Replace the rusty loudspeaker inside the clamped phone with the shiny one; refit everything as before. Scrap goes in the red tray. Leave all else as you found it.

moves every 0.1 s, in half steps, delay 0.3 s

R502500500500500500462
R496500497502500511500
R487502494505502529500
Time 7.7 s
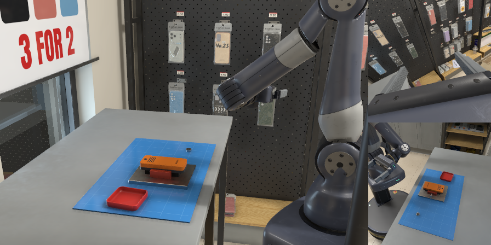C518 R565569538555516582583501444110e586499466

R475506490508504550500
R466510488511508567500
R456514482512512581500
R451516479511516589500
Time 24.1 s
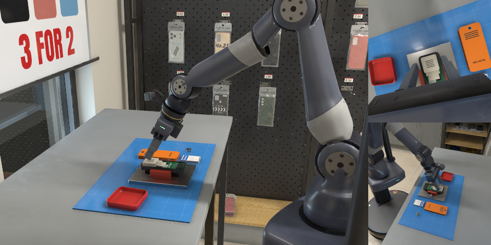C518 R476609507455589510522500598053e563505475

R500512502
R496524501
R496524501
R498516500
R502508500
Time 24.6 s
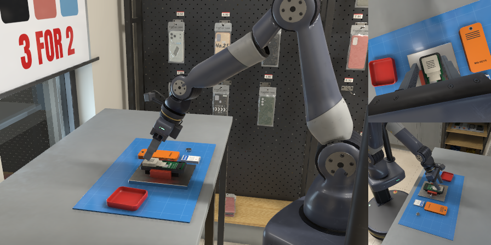C518 R475611507455589510522500598053e562506476

hold
hold
R500498500500500500473
hold
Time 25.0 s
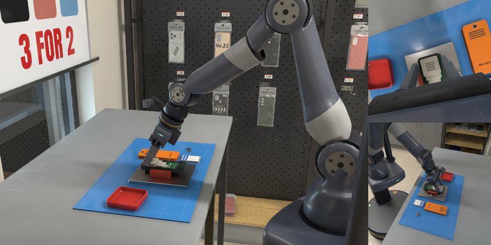C518 R475615507455589510522500598053e560507476

hold
hold
hold
R504494501
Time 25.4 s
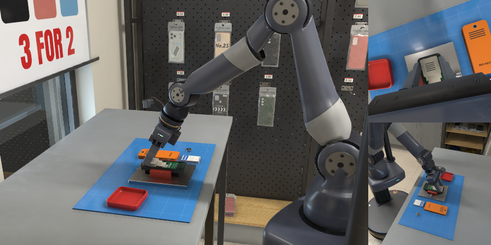C518 R475615507455589510522500598040e560507476

R504488501
R506484501
R506478501
R506478499
R502488500
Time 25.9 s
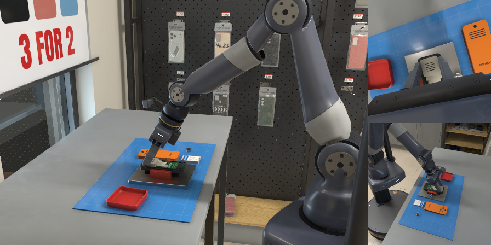C518 R475615507455589510522500598039e560507476

R500492500
hold
hold
hold
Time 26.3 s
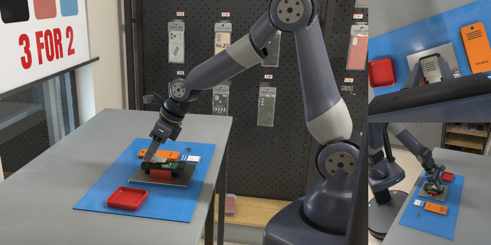C518 R475611507455589510522500598039e562506475

R489490506
R474482512
R454486520500498500500
R438496528
R425512534500498502500
